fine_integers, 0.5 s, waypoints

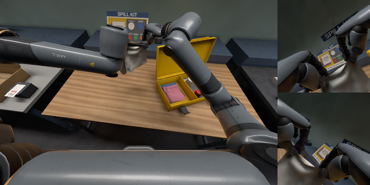R 606 -29 405, 33 35 -87, 79 40 46, 0, tips 16 39 125, 24 54 126, 6 57 124, -14 43 56. L 571 62 407, 49 -3 -87, -87 -15 -48, 0, tips 16 -39 124, 24 -53 126, 6 -52 123, -14 -43 56. Base. Head 0 55. Camera 123 1 656, 57 0 -82, 0 -100 0
60636,-2923,40539,14825,25368,7415,0,1613,3914,12452,2406,5390,12591,560,5725,12370,-1354,4256,5600,57122,6215,40750,-21015,18183,-5782,0,1648,-3899,12367,2401,-5334,12575,560,-5234,12277,-1354,-4252,5609,0,0,0,14,9614

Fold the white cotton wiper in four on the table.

62350,2029,40711,14631,25152,7619,0,1864,6002,11664,2302,4049,12083,560,5171,12103,-1353,4260,5593,58691,11768,40863,-20776,18009,-5860,0,1842,-5708,11665,2295,-4059,12091,560,-4790,12072,-1338,-4212,5640,0,-5,-4,15,9608
